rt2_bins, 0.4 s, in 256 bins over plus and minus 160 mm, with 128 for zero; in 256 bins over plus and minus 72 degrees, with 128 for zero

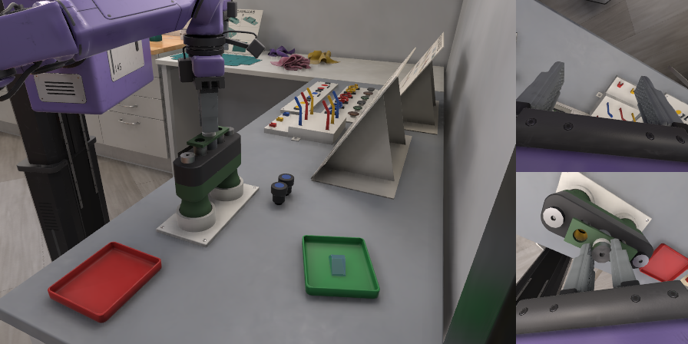R 395 -277 1040, 0 0 -100, 35 -94 0, 24. L 345 98 1114, 0 0 -100, 0 100 0, 94. Base. Camera 546 -909 1269, -8 89 -46, 99 10 2

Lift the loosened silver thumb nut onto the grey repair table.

0 128 128 135 128 128 148 204 128 128 128 128 128 128 0 128 128 128
